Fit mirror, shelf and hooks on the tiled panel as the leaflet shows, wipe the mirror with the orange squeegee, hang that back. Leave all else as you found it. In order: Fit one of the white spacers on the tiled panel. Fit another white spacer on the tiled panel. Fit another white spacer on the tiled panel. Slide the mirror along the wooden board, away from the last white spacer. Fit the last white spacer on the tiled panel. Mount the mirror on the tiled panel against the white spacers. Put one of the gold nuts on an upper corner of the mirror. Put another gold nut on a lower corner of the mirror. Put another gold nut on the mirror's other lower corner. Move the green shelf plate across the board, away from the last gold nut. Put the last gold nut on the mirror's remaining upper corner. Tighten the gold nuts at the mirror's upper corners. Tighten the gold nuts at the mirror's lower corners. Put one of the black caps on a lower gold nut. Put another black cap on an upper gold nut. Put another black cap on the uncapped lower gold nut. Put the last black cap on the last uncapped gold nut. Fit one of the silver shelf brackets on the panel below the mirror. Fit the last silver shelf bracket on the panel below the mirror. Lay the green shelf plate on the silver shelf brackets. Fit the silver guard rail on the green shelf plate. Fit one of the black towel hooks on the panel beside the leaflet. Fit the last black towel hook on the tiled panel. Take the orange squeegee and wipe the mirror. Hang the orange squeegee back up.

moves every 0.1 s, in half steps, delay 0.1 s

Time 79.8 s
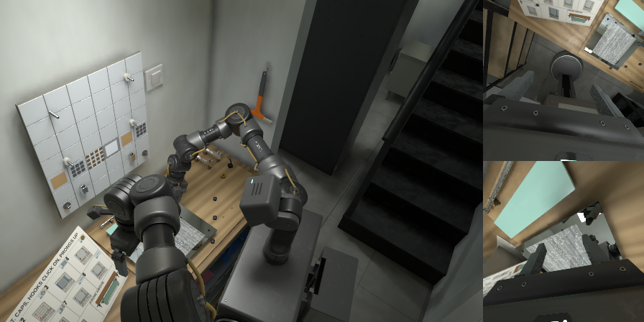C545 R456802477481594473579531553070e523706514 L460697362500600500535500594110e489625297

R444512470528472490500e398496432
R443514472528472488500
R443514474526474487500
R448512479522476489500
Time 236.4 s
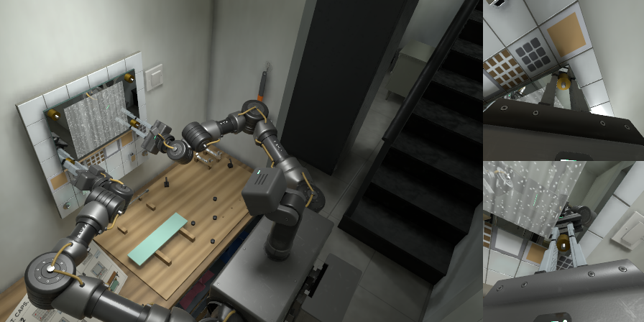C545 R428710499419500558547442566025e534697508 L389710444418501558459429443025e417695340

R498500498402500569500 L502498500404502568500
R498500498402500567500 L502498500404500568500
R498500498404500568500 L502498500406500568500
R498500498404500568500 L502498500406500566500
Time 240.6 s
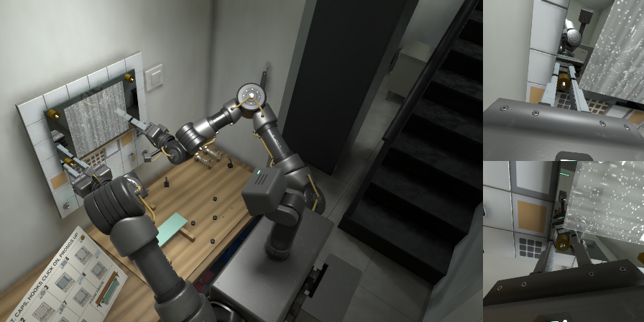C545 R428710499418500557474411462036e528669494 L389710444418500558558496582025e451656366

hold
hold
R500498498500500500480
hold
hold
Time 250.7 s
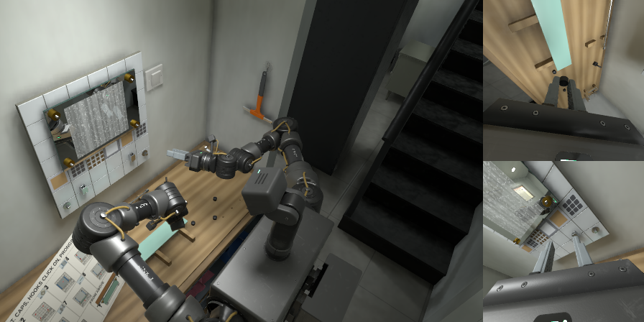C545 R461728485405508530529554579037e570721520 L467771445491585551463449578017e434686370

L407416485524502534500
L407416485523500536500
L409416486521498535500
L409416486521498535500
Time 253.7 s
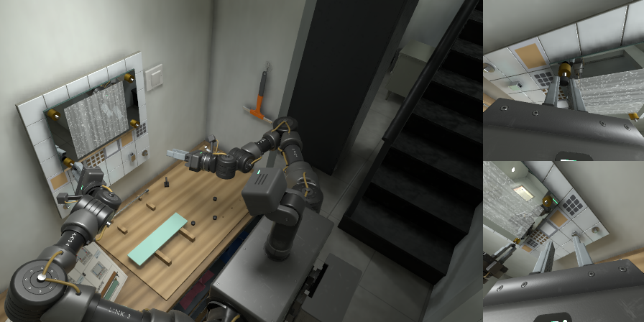C545 R461728485405508530529554579037e570720520 L395711440438516577529413541017e419679326

L493500505e507484507
L493498505e509482507
L491498507e507488509
L487500508e503494508
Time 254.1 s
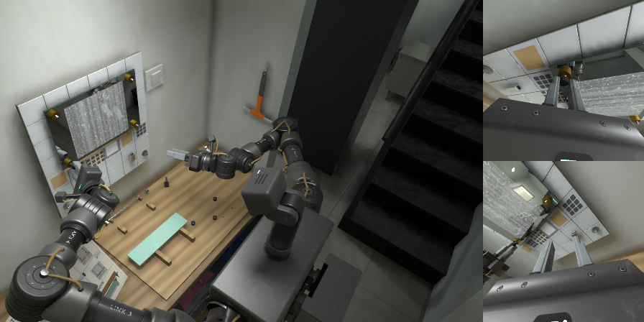C545 R461728485405508530529554579037e570720520 L393711442438516577528413541017e420677327

L484500510
hold
L489500509
hold
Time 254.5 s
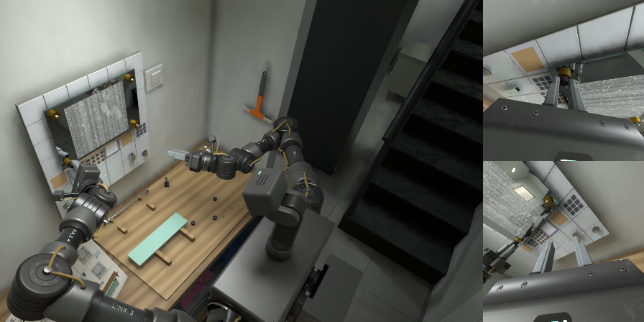C545 R461727484405508530529554579037e570721520 L392711442438516577529413541017e421676328

hold
L491500507
L493500505
L495500503
L497500504500500500514
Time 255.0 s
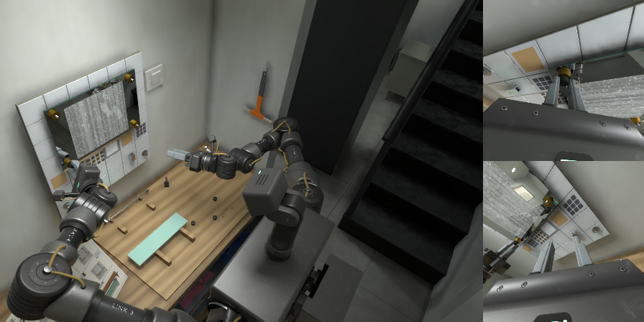C545 R461728485405508530529554579037e570721520 L392711442438516577528413541017e421676328

L497500504500500500513
hold
hold
hold
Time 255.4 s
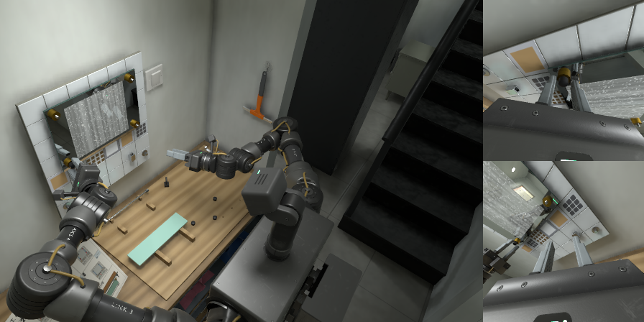C545 R461728485405508530529554579037e570721520 L392711443438516577528413541030e421676328

hold
hold
hold
R507518505499500490500 L516500486
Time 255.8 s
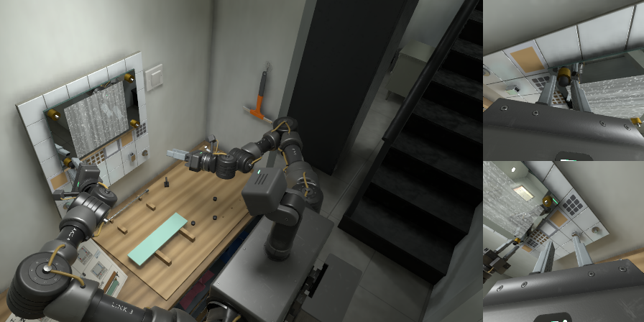C545 R461728485405508530529554579037e570721520 L392711443438516577528413541030e421676328

R517540510497498479503 L534502472
R530558518496498471500 L552506457496500497500
R539572522495498463497 L558518443493500495500
R543580526494500459500 L552538430484498488500
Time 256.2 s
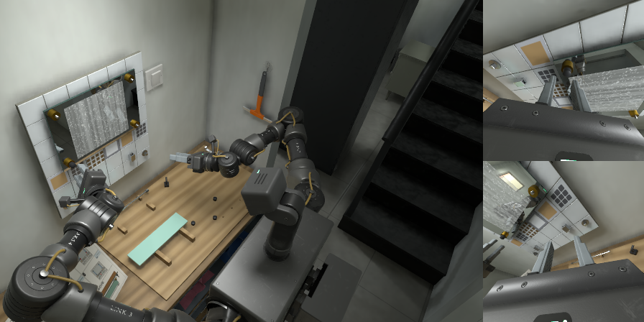C545 R464736487407522528536551579040e573708520 L399712436438518577527414542030e421674325

R541582528494500459500 L539562421473498478500e516464472
R539582528494498459500 L532574416467498473500e518462470
R541580526494498457500 L532578412465498473500
R543578524494498457500 L535576410465498473500
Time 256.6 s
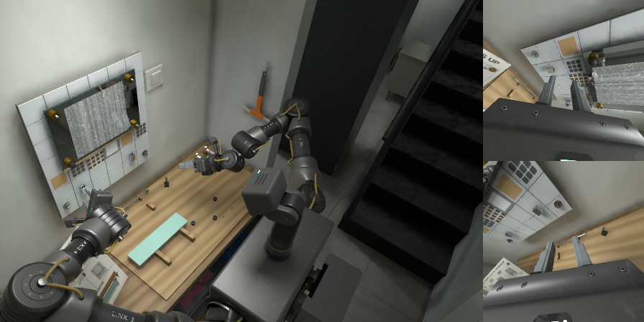C545 R473753493416549526548542577035e575696519 L407724420442540571515419557030e424669319

R541576522494496459500 L535574410467498473500
R541576522493496461500 L533576410467498473500
R543576524493496461503e497516504 L535578408465498473500e506492471
R543574524493494461500e495524505 L535574410465498473500e506494475
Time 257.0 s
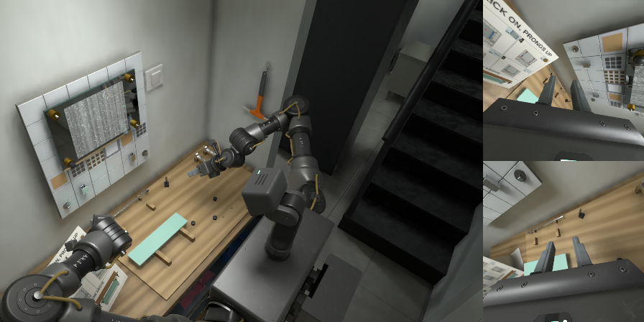C545 R482768497433571521556531577035e575694518 L414739402451564559501433574030e425666312

R545574522493494461500e488520502 L537574410465498473500e502500474
R543572522493494461495e480510501 L537574408465498473500e499508476
R543572522491494460500 L537570410467498473500e497510477
R543570522491494460500e473520502 L528556427475498478500e496510483
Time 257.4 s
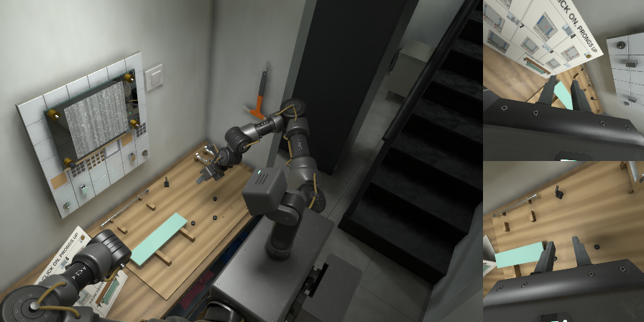C545 R491784502454588514560518578033e573698519 L422754383464584541490453588030e425666306

R545572522491494460500e469528502 L521540448482500485500
R547572523491494462500e462524499 L512522473489500492500
R545570522491494462500e460520499
R540560520490494466500e464526499
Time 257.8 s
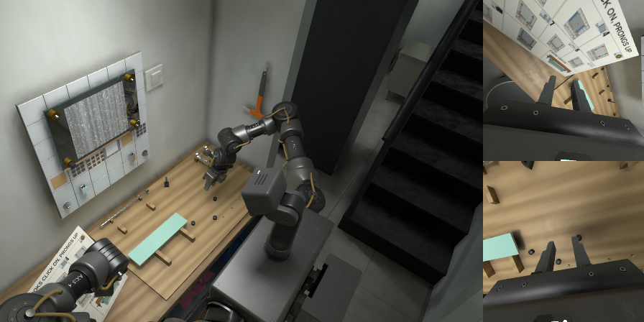C545 R500798507479598507560507580033e567702519 L425761374471590531486464592030e425668304

R532550515492494473500e468532498
R525536511495496479500e478524499
R517524506496498485500
R510512503
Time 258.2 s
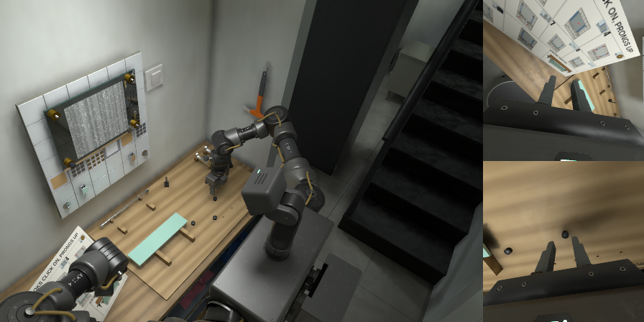C545 R506808510497600501558501582033e561708519 L425761374471591531486464592030e424668304

L502500498
R502502502500500498500
hold
hold
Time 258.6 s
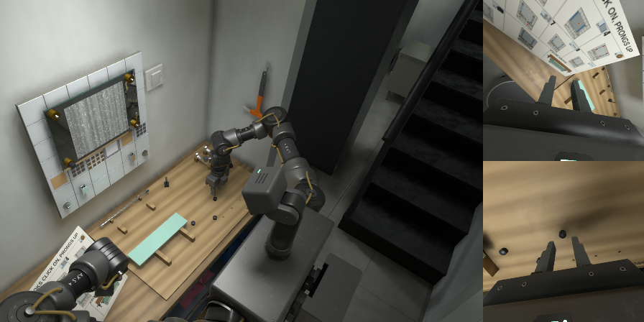C545 R507809510500600500558500582033e559709519 L426761374471591531486464592030e424668304

hold
R500522498 L500500500
R500546498
R498560498
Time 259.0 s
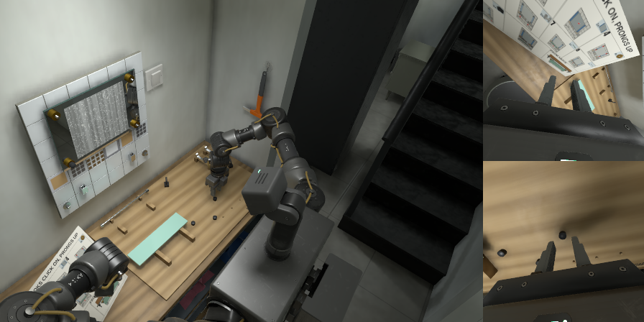C545 R507812510500600500558500582033e559710519 L426761374471591531486464592030e424668304

R498556498
R500536498
R500512500502500502500
R500500500
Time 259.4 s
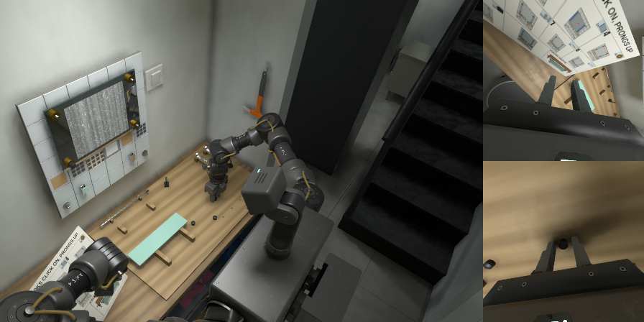C545 R507822510500600500558500582033e556716518 L425761374471591531486464592030e424668304

R502498498500500500476
hold
R500500500
hold
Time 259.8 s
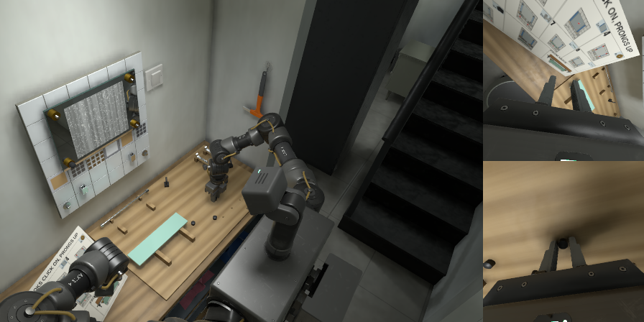C545 R507821510500600500558500582018e556716518 L425761374471591531486464592030e424668304

R500500500
hold
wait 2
R500474500
R500444500
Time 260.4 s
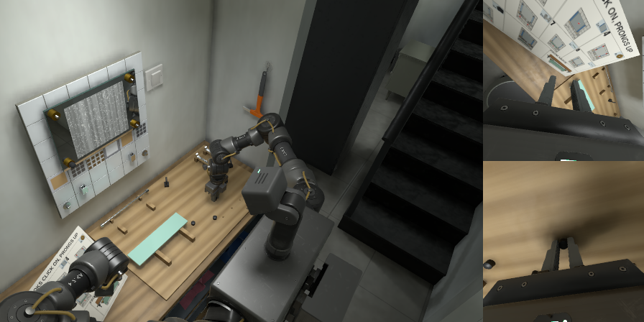C545 R507821510500600500558500582017e556716518 L425761374471591531486464592030e424668304

R496412499e514444502
R493398495502500502500
R479392493509500509500
R463394491515500520500
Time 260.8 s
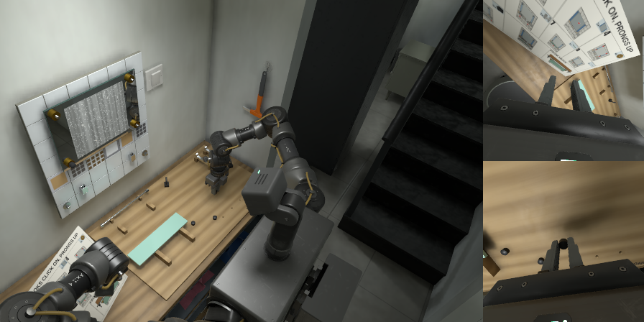C545 R506806509499600501558500582017e559707518 L426761374471591531486464592030e425668304

R453396490519500525500
R447396487519500527500e509448493
R445396486518500529500e505446491
R445398486520500529500
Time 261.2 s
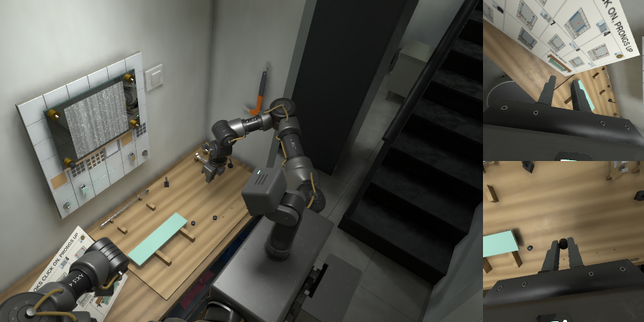C545 R498784507483598513558500582017e563696518 L426761374471591531486464592030e425668304

R447398487520500529500
R447396487521500527500
R447396487519500527500
R445394486521500527500e483432474
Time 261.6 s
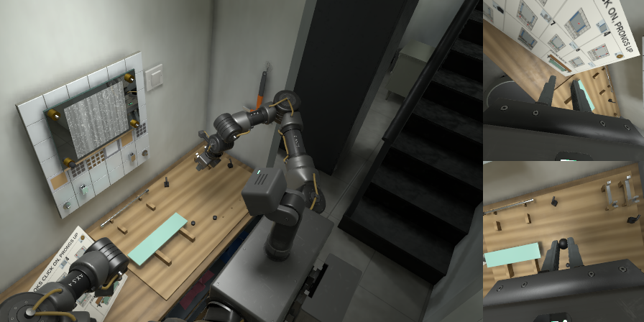C545 R487763505464589526558500582017e563686515 L425761374471591531486464592030e425668304

R448396485520500529500e488424468
R448394485520500529500e488432468
R450394485519500527500e486446470
R450394485519500527500e485440464
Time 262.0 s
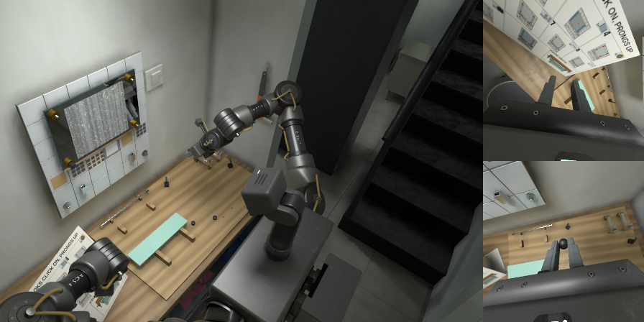C545 R476742502447576538558500581017e560673509 L425761374471591531486464592030e425668304

R449394487520500529500e486432458
R450394485520500529500e486440458
R450390483520500529500e483452461
R450392483520500529500e481460465
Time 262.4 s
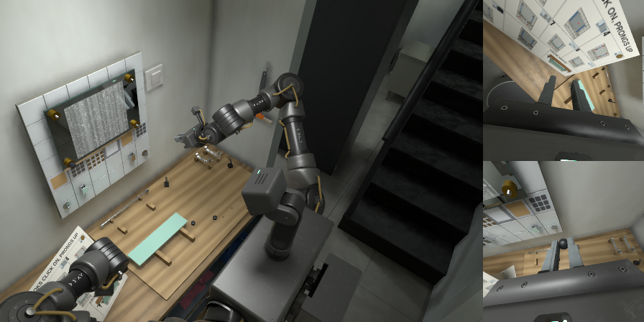C545 R465720499434558547558500582017e557660501 L425761374471591531486464592030e425668304

R452392485520500529500e481462465
R452394485521500527500e481466465
R452392483521500527500e481470465
R452390483520500529500e480472467
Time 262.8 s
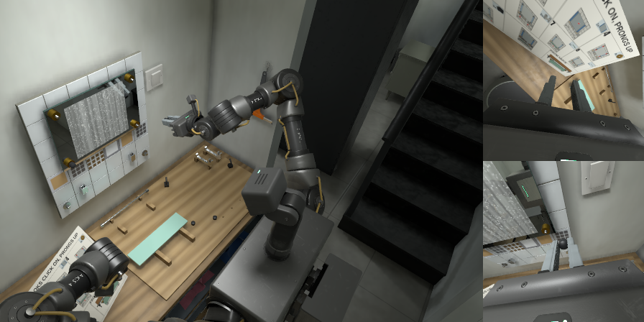C545 R455698496424537554558500582017e553652494 L425761374471591531486464592030e425668304

R452390483520500529500e480476467
R456394484520500529500e480480469
R462406485519500527500e481484475
R467422487515500522500e484488482
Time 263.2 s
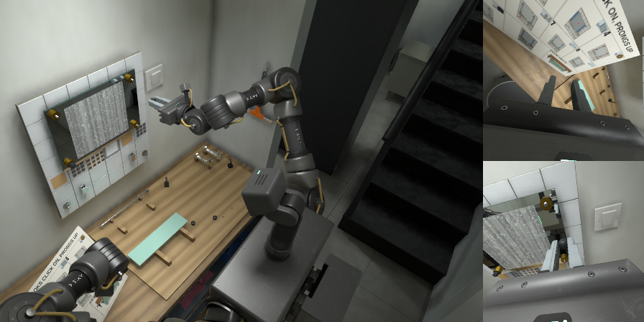C545 R445675492419514558558500581017e548647487 L425761374471591531486464592030e425668304

R479448491510500514500
R489470494505500509500
R494486497
hold
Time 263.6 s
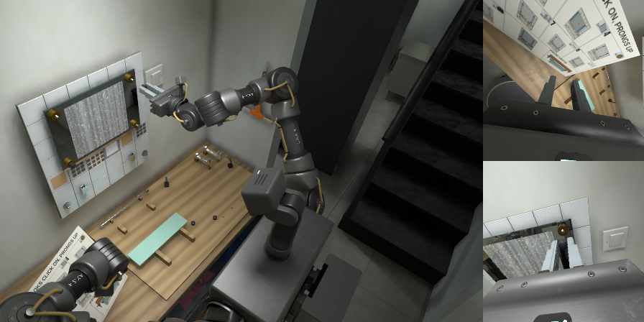C545 R440663490419500558558500581017e546645484 L425761374471591531486464592030e425668304

hold
R502500500
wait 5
R500500502
hold
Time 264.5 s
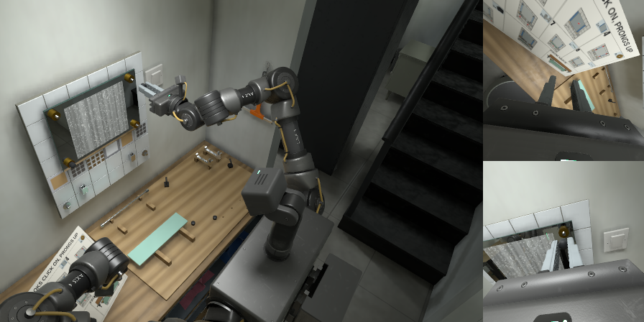C545 R440663490419500558558500581017e546645484 L425761374471591531486464592030e425668304

hold
R502500500
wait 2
R489500509502500500500
R477500517
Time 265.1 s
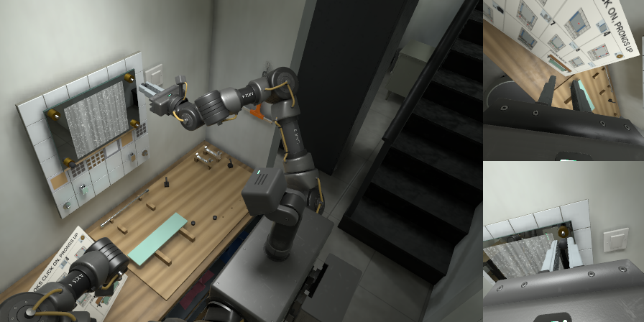C545 R440663491419500558558500581017e546646484 L425761374471591531486464592030e425668304

R473500521500498500500
R475500519
R480500513
R486500510
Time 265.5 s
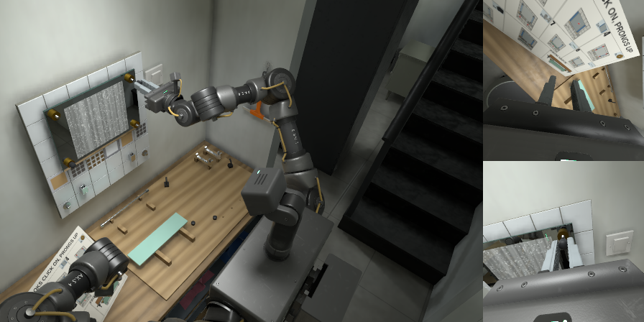C545 R435663494418500558558500582017e544648486 L425761374471591531486464592030e425668304

R489500507
R491498505
R493500505
R493500505
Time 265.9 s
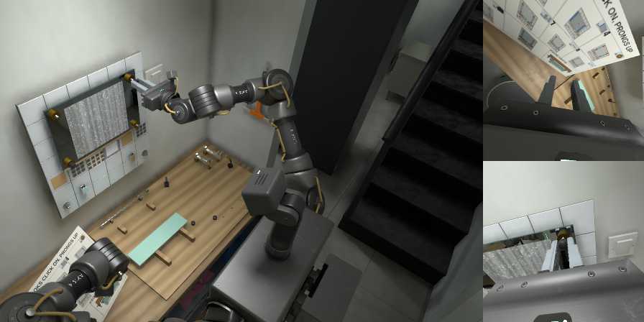C545 R433663496418500558558500582017e543650487 L425761374471591531486464592030e425668304

R493500505
R491500507
R487500508
R484500510
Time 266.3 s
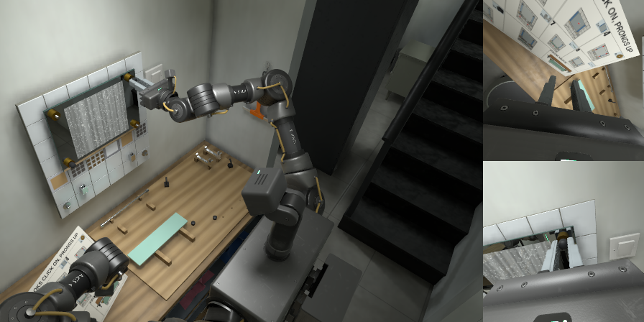C545 R431663497418500557557500582017e542651488 L425761374471591531486464592030e425668304

R489500509
hold
hold
R493500507
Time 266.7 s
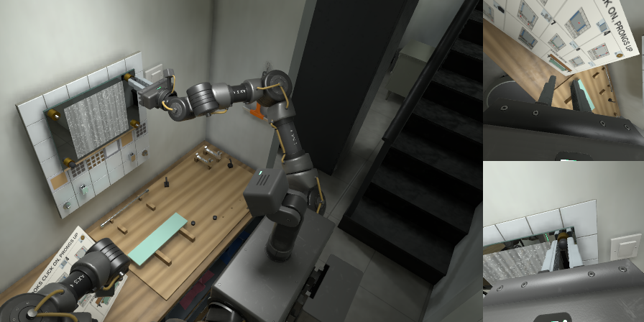C545 R430663497418500557557500582017e542651488 L426761374471590531486464592030e425668304

R495500505500500500515
R495500503500500500513
hold
R495500503
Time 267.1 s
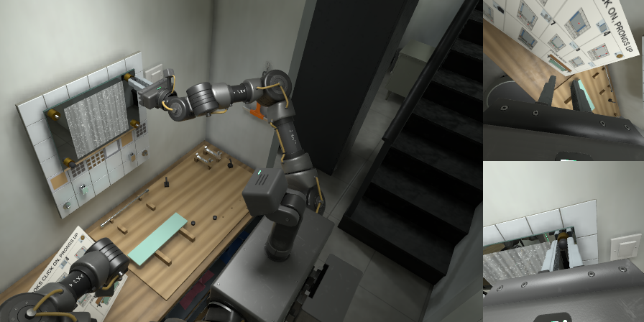C545 R430663497418500557557500582017e542651488 L426761374471591531486464592030e425668304

hold
hold
hold
hold
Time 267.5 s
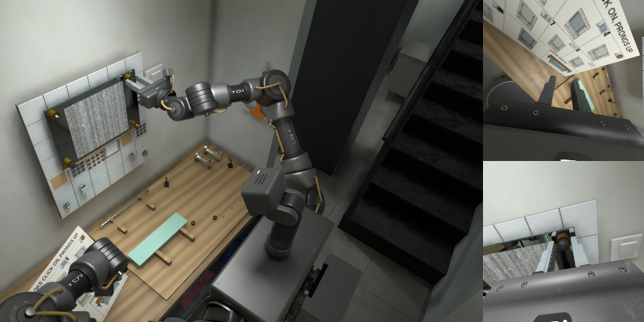C545 R429663498418500557557500582030e542651488 L425761374471591531486464592030e425668304

hold
hold
hold
R516500490e509488493
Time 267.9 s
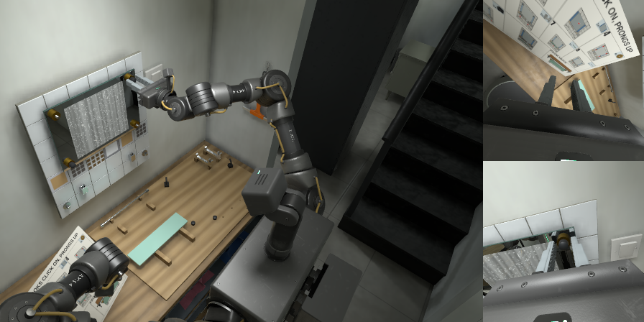C545 R430663498418500557557500582030e542651488 L426761374471591531486464592030e425668304

R536502477
R553510465499500496500
R561526464495500491500
R558560478488502482500
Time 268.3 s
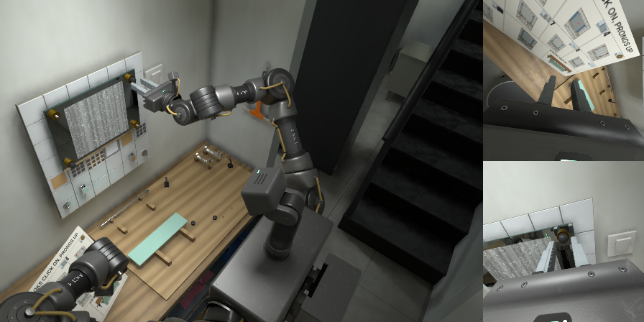C545 R436664494418501557557499582030e545648487 L425761374471591531486464592030e425668304

R550592491479502473500e514496504
R542610500476502468500e518494502
R544614502476500466500e520492501
R546614500477500464500e515502508
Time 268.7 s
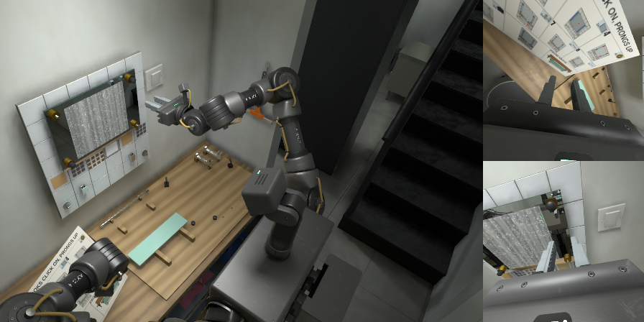C545 R446680491420520556557500582030e548647487 L425761374471591531486464592030e425668304

R549610497477500464500e509514519
R547612498476500466500e505524525
R547612498476500466505
R547614498476500466500
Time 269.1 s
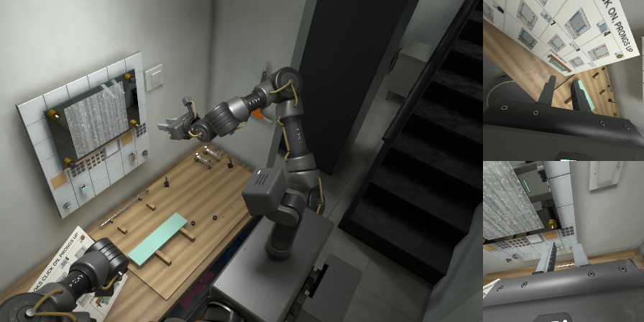C545 R456703490428547551557499582030e551649490 L426761374471591531486464592030e425668304

R547610496476500466500
R549610495476500466497e496534528
R549608495476500466500e496534526
R549608497476500466500
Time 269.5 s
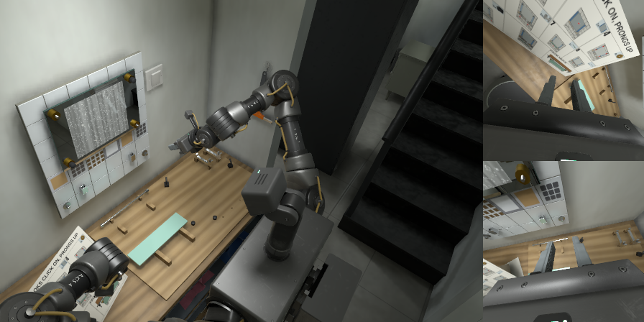C545 R466726490441570541557500582033e550656496 L425761374471591531486464592030e425668304

R549610497476500466500
R549606497476500466500
R551606495476500466500
R551606493476500466500e487550524
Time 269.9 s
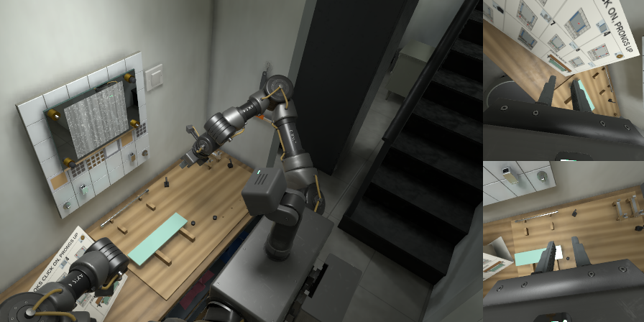C545 R475748489460587528557500582032e549665502 L425761374471591531486464592030e425668304

R551604495478500467500e485550520
R551604495476500466500e483554520
R551604495476500468500
R551600495478500469500
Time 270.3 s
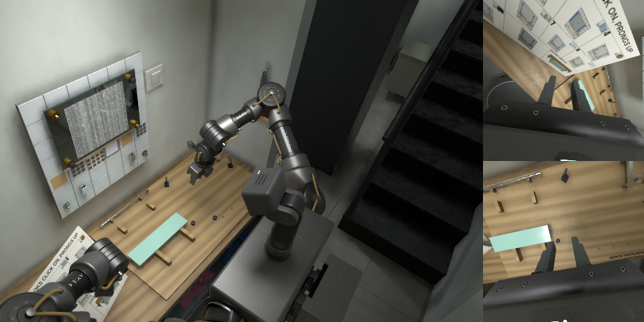C545 R486770488482598513557500582032e546677507 L425761374471591531486464592030e425668304

R553602495478500467500e477578517
R549600493476500466500e476586515
R549598493476500468500
R545588494480500471500
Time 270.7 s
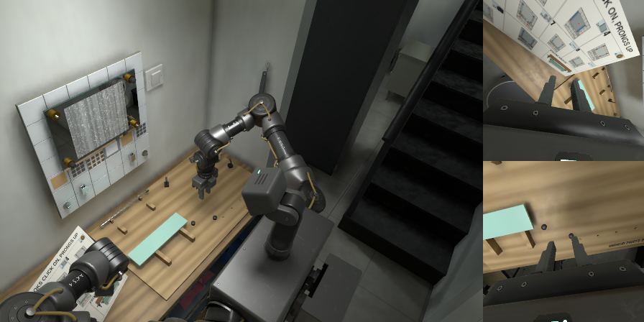C545 R496791486505600496557500582032e542692511 L426761374471591531486464592030e425668304

R539574495483500475500
R527554498488500482500
R518536498493500489500e495542503
R510518497497500495500e503530505
